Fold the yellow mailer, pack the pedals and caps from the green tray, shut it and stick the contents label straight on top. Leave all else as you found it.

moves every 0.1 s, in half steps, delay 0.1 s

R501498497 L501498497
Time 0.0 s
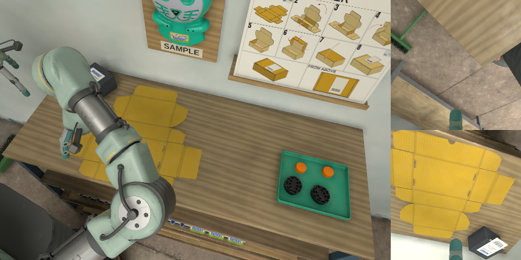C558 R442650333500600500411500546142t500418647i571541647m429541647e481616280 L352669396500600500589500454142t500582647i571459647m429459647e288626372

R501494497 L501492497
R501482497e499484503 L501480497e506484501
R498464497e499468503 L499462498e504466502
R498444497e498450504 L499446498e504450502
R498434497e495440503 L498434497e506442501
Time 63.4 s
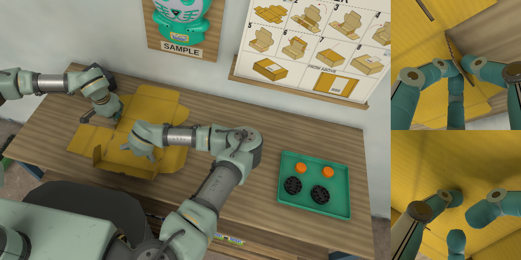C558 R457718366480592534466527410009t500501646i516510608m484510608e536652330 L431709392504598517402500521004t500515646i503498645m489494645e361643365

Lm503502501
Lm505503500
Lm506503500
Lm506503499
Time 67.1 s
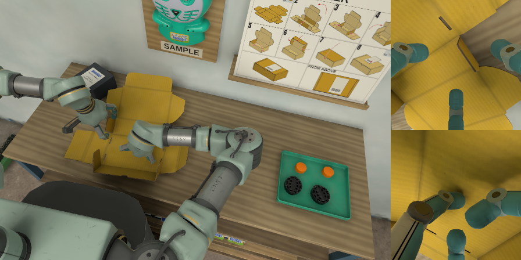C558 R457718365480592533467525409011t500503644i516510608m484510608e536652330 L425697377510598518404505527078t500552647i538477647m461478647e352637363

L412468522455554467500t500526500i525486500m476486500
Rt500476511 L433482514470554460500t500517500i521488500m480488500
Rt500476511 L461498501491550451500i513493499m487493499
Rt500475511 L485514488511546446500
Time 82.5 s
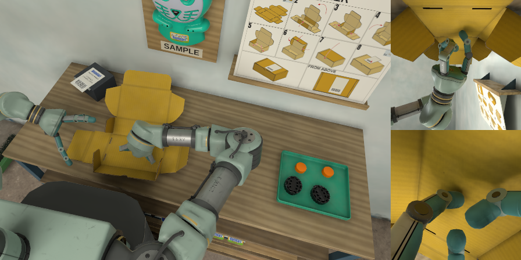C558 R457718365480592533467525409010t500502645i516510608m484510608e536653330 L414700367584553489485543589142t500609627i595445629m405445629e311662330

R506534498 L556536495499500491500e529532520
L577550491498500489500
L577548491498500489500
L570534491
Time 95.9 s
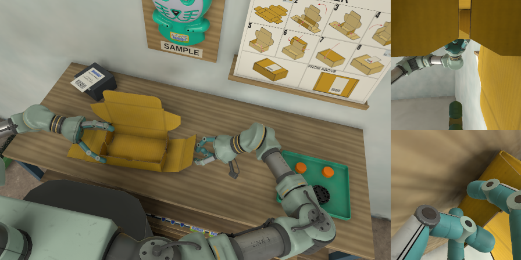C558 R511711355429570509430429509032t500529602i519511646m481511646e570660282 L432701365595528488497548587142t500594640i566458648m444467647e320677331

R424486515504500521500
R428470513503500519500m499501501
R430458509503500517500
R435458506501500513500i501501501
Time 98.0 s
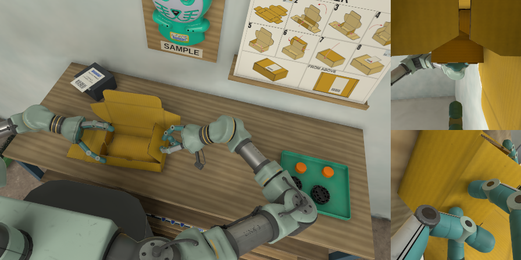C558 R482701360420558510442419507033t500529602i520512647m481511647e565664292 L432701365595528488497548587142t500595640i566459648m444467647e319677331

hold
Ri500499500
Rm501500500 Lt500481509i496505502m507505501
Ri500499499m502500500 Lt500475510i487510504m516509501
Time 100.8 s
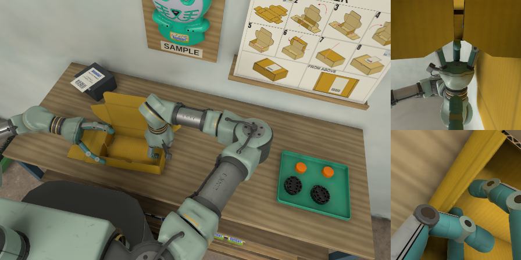C558 R477712360500600501401500512033t500528602i520512647m481511647e540642329 L432702365596527488497548588130t500587644i564455647m454474648e320678331

Ri499499498 Li481525505
R510520496498500501500 Lt501483506i484523505m501500500
R507520496i499496498 Lt500487505i489519505m493496501
Ri498492498m500496500 L502498499500500500500i491517504m491495501
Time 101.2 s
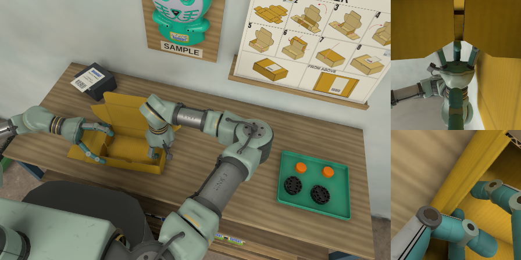C558 R478712360500600501401500512037t500530598i520515647m480513647e540642329 L432702365595528488497548588120t500587644i563455647m466480647e320678331

Ri497490498m500494500
hold
hold
Ri499497500m500499499 Lt500492503i493508503
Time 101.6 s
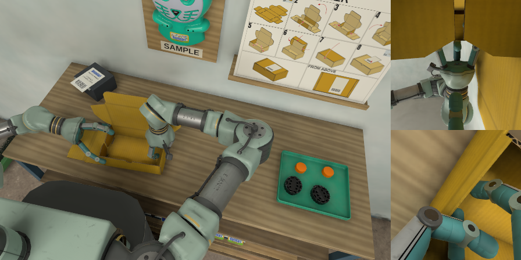C558 R478712360500600501401500512036t500531598i520513647m480512647e540642329 L432702365595528489497548588127t500588644i564455647m458476648e320678331

Ri499496500m499499499 Lt500499501i499502501m501500500
Ri498494500 Lt500502500i501500500m499500500
Ri498492500m499498499 Lt500503500i502499500m498499500
Ri498491499m500497499 Lt500503499i503499499m497498500
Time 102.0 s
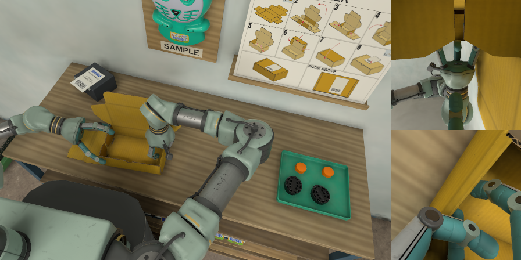C558 R478712360500600501401500512036t500531598i520513647m480512646e540642329 L432702365595528489497548588130t500590643i565454647m458476648e320678331

Ri498490498m500497500 Lt500503499i506499497m492495500
Lt500505496i516496490m479488499
L504498500t500509492i522494486m467481494
Lt500505495i516497490m471483492
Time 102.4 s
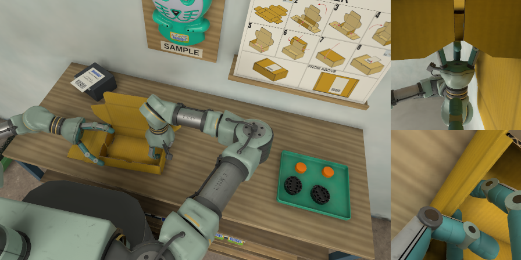C558 R478712360500600501401500512035t500531597i520511648m480509646e540643329 L432702365595528488497548588142t500597639i579450639m438464647e320678331

Lt500499499i506500496
Lt500494503i498503502
L502498499i495503504
Li495504505
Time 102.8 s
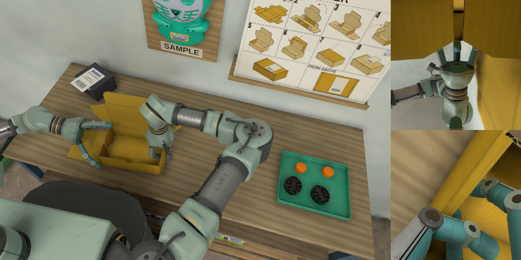C558 R478712360501600501401500512035t500531597i520510648m480509646e540642329 L432702365595528488497548588142t500595639i585450636m421454641e320678331

hold
Lt500499501
hold
L487492501499500503500
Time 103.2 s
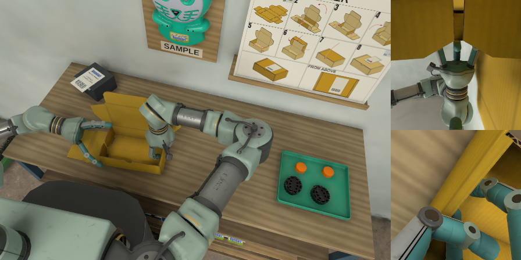C558 R478712360501600501401500512034t500531597i520509647m480509646e540643329 L432702365595528488497548588142t500593640i581454640m420454640e320678331

L450478510500502512500
L422466516502502518500
L429468514503500517500
L459480507502500511500
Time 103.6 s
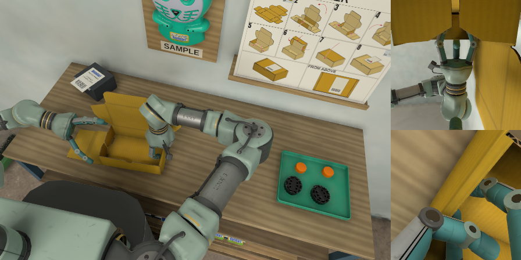C558 R478712360501600501401501512034t500531597i520509647m480509646e540642329 L423699367593534488494547588142t500593640i581454640m420454640e315672330

L487492501
L498496501
hold
Ri500506499m501503500
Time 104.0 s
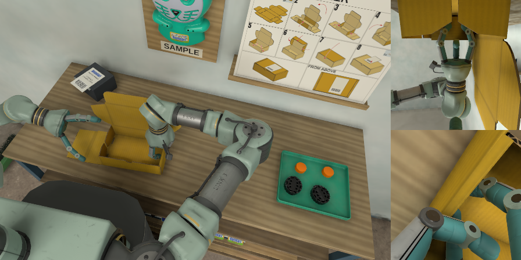C558 R478712360501600501401501512034t500531596i520508647m480509646e540642329 L419697367592537488493546588142t500593640i581454640m420454640e312668329

Ri500509498
Ri501511498
Rm500500501
Ri501498501 L504498500
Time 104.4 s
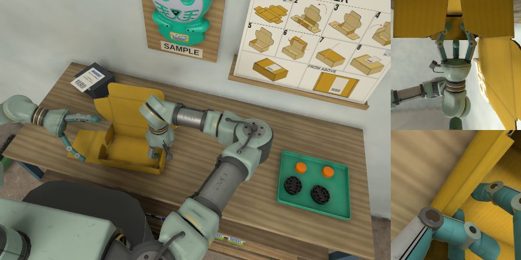C558 R478712360501600501401501512038t500532596i519517645m481513646e540642329 L419697367592537488493546588142t500593640i581454640m420454640e312668329

Ri500494501m499497501
hold
hold
hold
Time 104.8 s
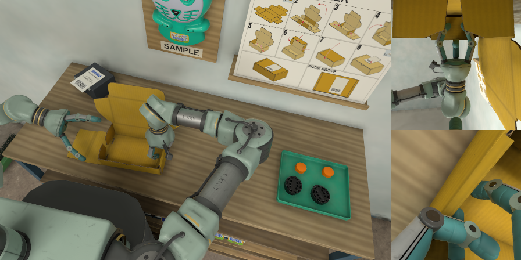C558 R478712360501600501401501512037t500531597i520513646m480512647e540642329 L420697367592537488493546588142t500593640i581454640m420454640e312668329

L493500500501500509500t500495503i496502503m503502503
L487504501502502518500t500487506i489506506m510506506
L479504501504502526500i489506506m511506506
L479506501504502526500t500491503i490506504m511507504
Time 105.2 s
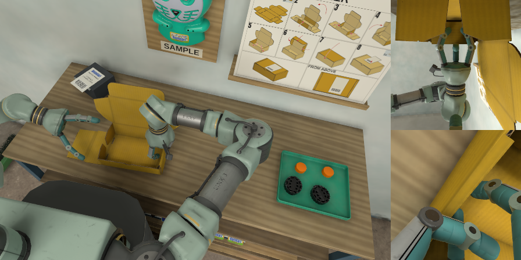C558 R478712360501600501401501512036t500532597i520513646m480512647e540642329 L418698368590542488490545589142t500585645i575457644m425457644e312666329

L477504501504502526500t500496501i492505502m508505502
L478506502503502527500t500497501i488507501m511507501
L478506502503502527500t500497500i489506500m510506500
L481508500503502527500t500494500i490505500m510505500
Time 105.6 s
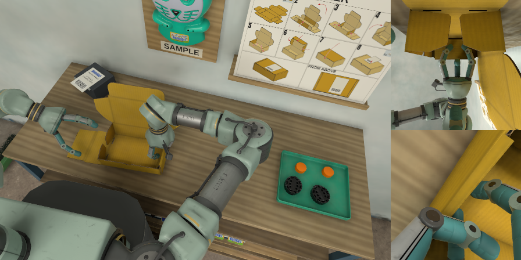C558 R478712360501600501401501512036t500531597i520513646m480512648e540642329 L413700368582556488485541590131t500578647i562464647m438464647e311661331

L487514499504502528500t500490500i490505500m509505500
L494520499505502530500t500490500i490506500m510505500
L502526499506500532500t500491500i490506500m509506500
L503528501506500532500t500492500i491506500m509506500
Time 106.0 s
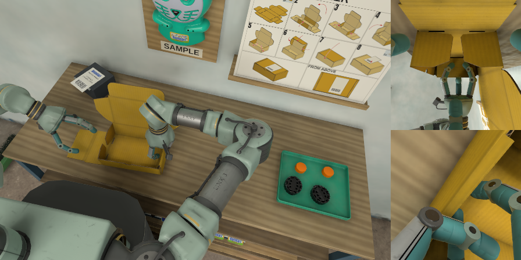C558 R478712360501600501401501512036t500531596i520513646m480512648e540642329 L410704368569571489478535591102t500565647i548472647m451472647e313657334

L503528498504500533500t500491500i496502500m504502500
L502528499504500533500t500491500i496502500m504502500
L502524499t500490500m503501500
L503520501t500499500i499501500m501501500
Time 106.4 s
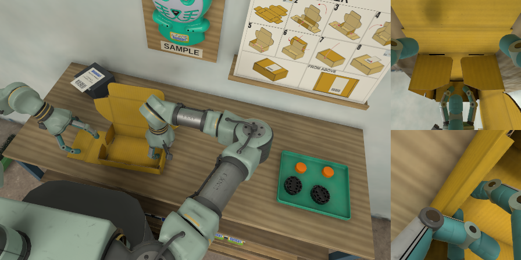C558 R478712360501600501401501512036t500532596i520513646m480512648e540642329 L410709368555583491472528592087t500554647i543475647m456475647e317655339

L502516499t500494499i488507498m512507498
L503514498501500502500t500499500i499501500m501501500
L503514498t500496500
L504514500t500497500
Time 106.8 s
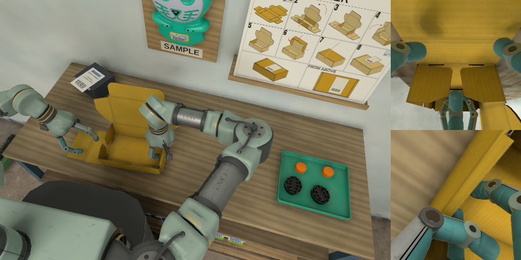C558 R478712360501600501401501512036t500531596i520513646m480512648e540642329 L410713368554584492472527592078t500551647i539477647m460477647e317657339

Li503498500
L503506498
L503508498
L503516498
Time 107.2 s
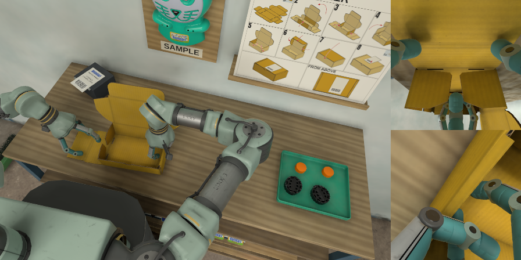C558 R478712360501600501401501512036t500532596i520513646m480512648e540642329 L410714368554584492472527592080t500548646i542476647m458476647e318657339

L502522499
L503524498
L502528496t500502501i501502501
L504528495t500503501
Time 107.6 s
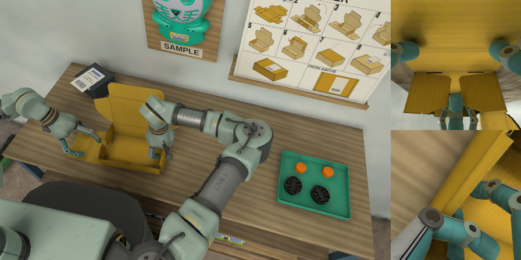C558 R478712360501600501401501512036t500531597i520513646m480512648e540642329 L410715369554584493472526592079t500546646i540473646m458476647e318658339

L504528495t500504501
hold
Lt500506502i503505502
L505528492t500507502i503506502
Lt500508502i503507502
R504516495498500501500
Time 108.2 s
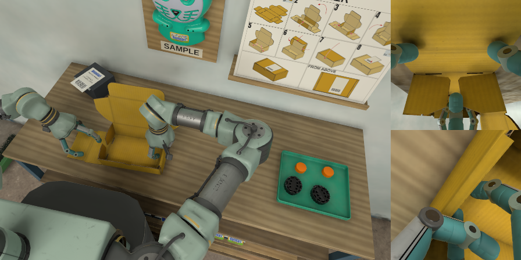C558 R478712360501600501401501512036t500531597i520513646m480512648e540643330 L410716369553584493472525593078t500545646i540471646m458476647e318658340

R509516492496502493500 L503532493t500509501i504508502
R513514487496502486500 L501534494t500509501i504508502
R515514483493504478500 L498534494t500510501i505509502
R517512482494504475500 L494534494t500511501
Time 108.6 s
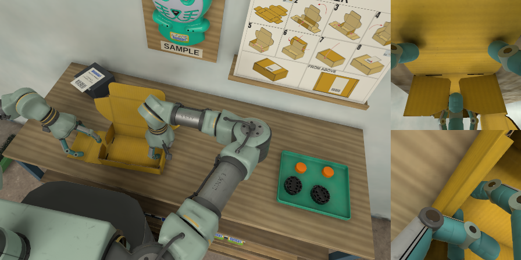C558 R478713360505600500401505513037t500532597i520513646m480512648e538642331 L410716369553584493472525593078t500545646i540472646m458476647e318658340

R520510483495504473500i501496501m502497498 L492534495
R522510486494502475500i502492501m505494496 L488534496t500512502i506511503
R525506487495502482500i504487501m506491495 Lt500513502
R528504487i505485501m508486494 L488534496t500514502i507512502
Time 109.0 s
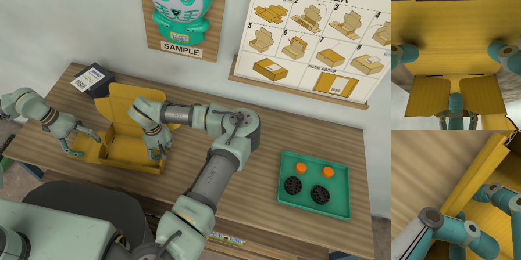C558 R480712359521598498403521513040t500531597i517517647m477517648e531637336 L410716369554584493473525593077t500544646i538470647m458476647e317658339

R528502487i505485500m510482492 Lt500515501
R526504488496502498500i504484499m510477492 Lt500516501i510513501
Lt500517501i511514500
Lt500518501i513514500
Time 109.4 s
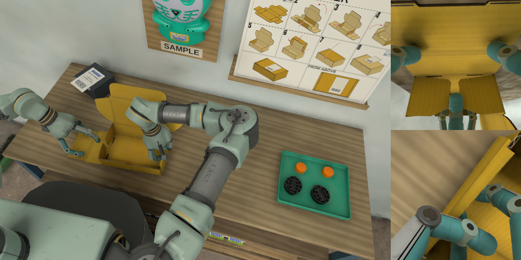C558 R481712358523597498404523513039t500530601i518519648m480517647e532637335 L409716369555583493473525593076t500544646i536471647m458476647e317658339

Ri504488497m501490500 Lt500519501i514514500
Ri505485496m501485499 Lt500520500i515515499
Ri506485496m503481498 Lt500520500i516515499
R519508493497502499500i502484495m506479496 Lt500520500i517515499
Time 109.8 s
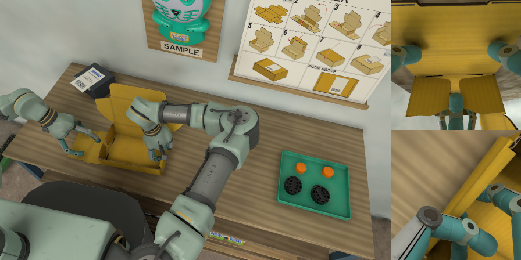C558 R482712358523597498404523513041t500530600i519519647m480518648e532636335 L410715369555583494473525593076t500545646i536473646m458476647e317658338

R520512494499502513500i499482495m508478494 Li518515499
R519516493500502526500i495480495m510477491 Li519515499
R519522493499502529500 Li520515499
R519526493498502520500i498490501m500492498 L490534499i521515499
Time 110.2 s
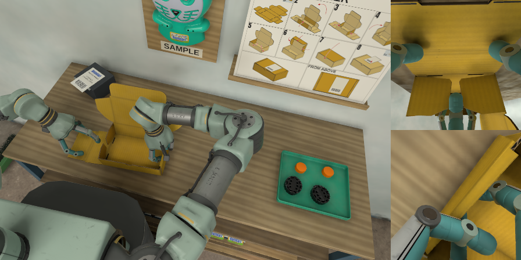C558 R481712358513599500402512513039t500531598i521517646m481515648e539640331 L410715369555583493473525593076t500546646i537476646m458476647e317658339

R515532493i497486501m499489496 Lt500519500i522514499
R513538494i499483501m499487495 Li523513499
R510540494i498481500m499484495 Li524513499
R510542494i497480497m501483496 Li524512499
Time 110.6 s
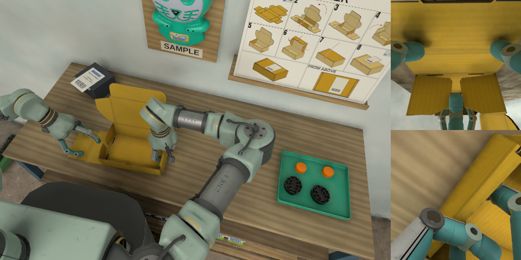C558 R481713358506600501401506514039t500532593i520516648m480515646e541642329 L410715368555583493473526593077t500548646i538477646m458476647e317658339

Ri496480494m502482497 Lt500517501i525511500
Li526511500
R513540494 Lt500516501i527510500
Li528509499
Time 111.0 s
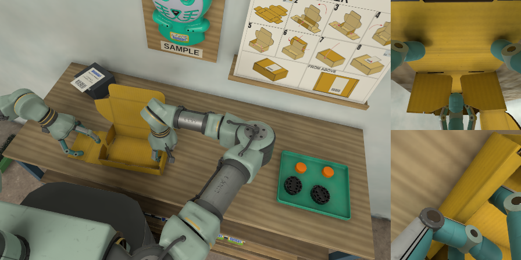C558 R481713358504600501401504514036t500531590i519514649m480512646e541642329 L410715368555583493473526593077t500548646i538478646m458476647e317658339

Lt500514500i514507500m504502499
Lt500495500i488511497m520511495
Lt500478496i472517490m533519489
R510542494 Lt500479496i474517491m525515491
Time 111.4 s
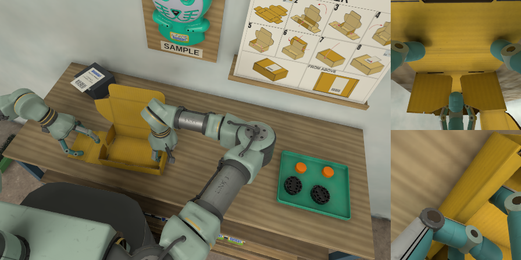C558 R481713358504600501401504514036t500532591i519513649m480512646e541642329 L410715369555583493473525593072t500547646i537477646m464479646e317658339

Lt500491498i492503498m505503499
Ri500499498m500500501 Lt500518505i523486507m475486508
Ri502499497 Lt500529507i528483508m472483508
Ri504499497m499501502 Lt500533507
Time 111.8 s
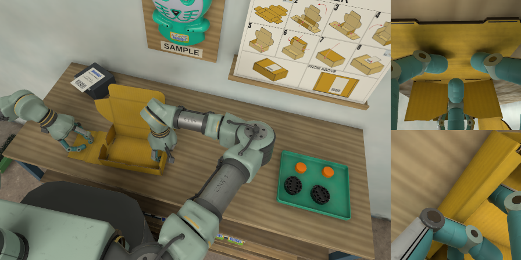C558 R481713358504600501401504514036t500531589i520513648m481511646e541642328 L408718370554584494472525593032t500526641i520489642m480489642e317659338

R501500502500500500500i503495497m498497501 L503502505500500500500t500534505i523489504
Ri501490497m498493500 Lt500536503i523490503
Ri499486498m498490498 Lt500536501i523491502
Lt500530499i521493501m499500500
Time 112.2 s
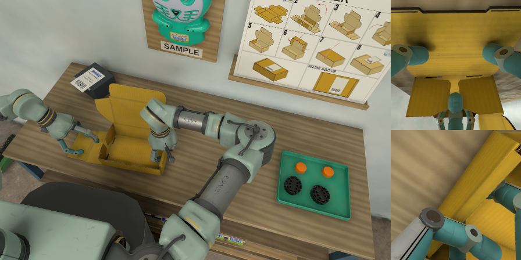C558 R481713358504600502401504514040t500532596i523514646m479514648e541642329 L409716370555584495472524593072t500543646i534477646m459476646e316658338

Ri494498502m502499498 Li520495500
Ri491498502m504500497 Li519496500
R511520495496500500500i489498501m506500497 L494530494492498503500t500516499i519496500
R516542492493502497500i489495498m506498497 L493548488488498503500t500513499i519497500
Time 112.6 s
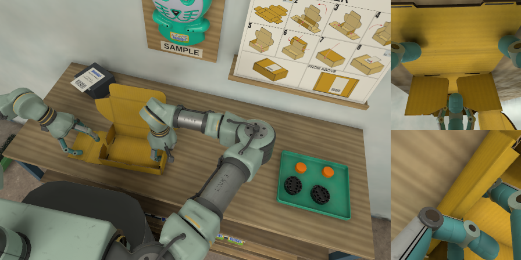C558 R481712359505600502401504514036t500531597i519514649m480513646e541642329 L409715370555584495472523593085t500557647i540474646m458476646e316658338

R518552491492502495500i492493496m505497499 L490556485486498504500t500511499
Ri502493497m502495501 L490558485t500509500i520498500
R512544493 Lt500507500
Ri510494498m494495502 Lt500505501i522499501
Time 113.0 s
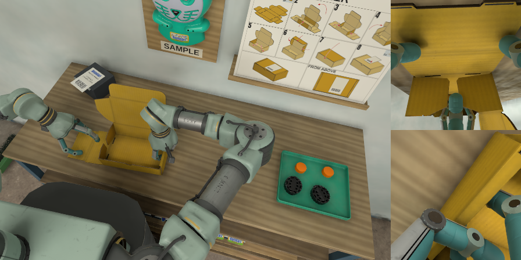C558 R482714358506600501401506514034t500533587i514515647m484515646e540643329 L409715370554584496473522594085t500556646i539473645m458476646e317658339

Ri515491498m491492502 Lt500503501
Ri516491497m488489501 Lt500502501i523499501
R511538491492500495500i513490498m489488500 L490552485t500501501i524500501
R514532491492500491500i508487499m491487498 L490550485t500499501
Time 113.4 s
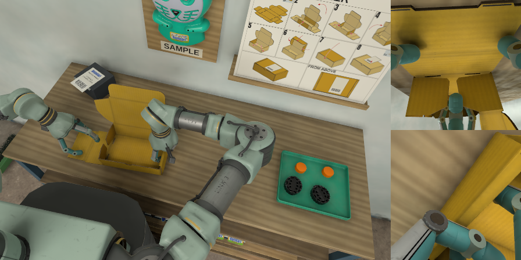C558 R482714358505600501401505514043t500534586i524515645m479515648e541643329 L409715370554584496473522594084t500555646i538472645m458476646e317658339

R514524491492502484500i502483501m495485497 L488548484t500498502i525501502
R516518492493502481500 Lt500497502
R518512491494502480500i493495501m503496499 L487548482t500497502
R521510492494502480500i489492499m507493498 Lt500497501i527503500
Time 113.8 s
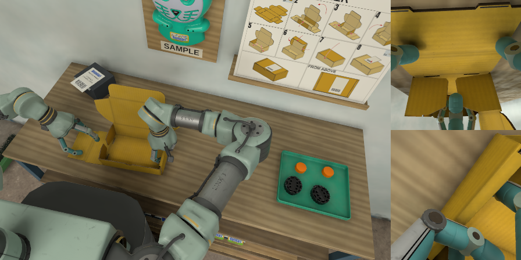C558 R482713358510599499402510514044t500533590i525515648m477515648e538641331 L408715371554584495473522594083t500553647i538470646m458476646e317658338

R522508491494502480500i488489497m511489496 Lt500497501i528505500
R521506492495502482500i489486496m512483494 Lt500497501
R522506491496500486500m512479492 Lt500497501i529507499
Ri490484495m511477492 Li529508499
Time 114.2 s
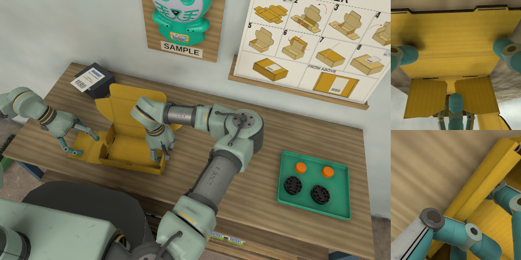C558 R482712358521598497403521514045t500532596i522520649m477519649e533637334 L408715371555584495473523593082t500550647i538469647m458476646e316658338

Lt500496501i530509499
R524508492498504497500 Li530510498
Li531511498
Lt500495501i532512498
R524512492499504506500
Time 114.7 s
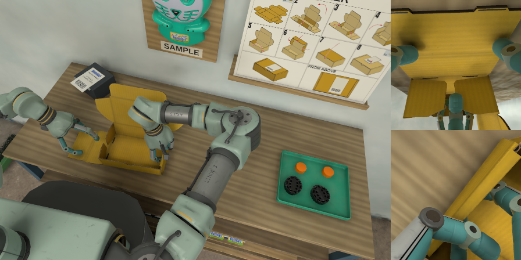C558 R483712358522597497403523513045t500532596i522520649m477519649e533637334 L408715371555583496472523593082t500550647i538469647m458476646e316658338

R524516492501504521500 Li533513497
R524520492501504528500 Lt500494500i533514497
R522526493501502523500 Li534515496
R519530493499502513500 Li534516496
